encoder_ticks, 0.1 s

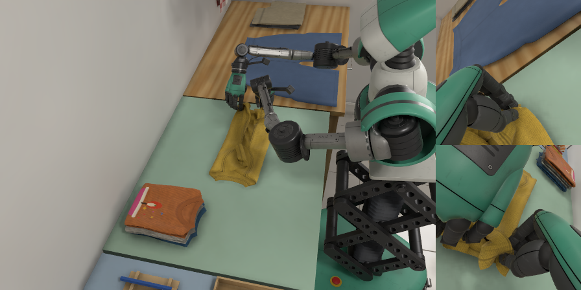R joints 53 37 -35 72 86 -88 -74, 547 -223 54, 0 0 -100, 0 100 0, 0, tips 14 39 124, 18 53 126, 2 48 126, -13 47 122, -27 49 110. L joints 76 -3 -84 69 81 -53 -24, 434 -231 49, 0 -1 -100, 0 100 -1, 0, tips 14 -37 125, 20 -51 126, 4 -49 125, -13 -47 122, -27 -49 109. Torso joints 234. Base. Camera 267 1043 1067, 21 -70 -68, -97 -24 -6
2653,2474,1651,2865,3022,1043,1209,0,14,39,124,18,53,126,2,48,126,-13,47,122,-27,49,110,2910,2015,1087,2836,2973,1443,1778,0,14,-37,125,20,-51,126,4,-49,125,-13,-47,122,-27,-49,109,234,0,0,2048

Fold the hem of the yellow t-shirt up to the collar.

2672,2468,1650,2879,3022,1030,1239,0,19,69,110,19,35,118,5,38,121,-13,47,122,-27,50,110,2947,2038,1076,2869,3006,1433,1797,0,19,-69,110,19,-32,117,5,-42,121,-13,-47,122,-27,-49,109,234,0,0,2048
